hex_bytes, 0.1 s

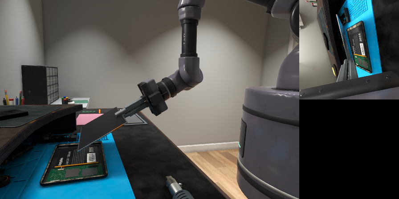R -88 132 576, -84 48 -26, 46 88 15, 1. Camera 1017, 0 14 99, 100 -3 0

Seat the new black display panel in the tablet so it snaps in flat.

7C78048CE7CE7F77FEFFF
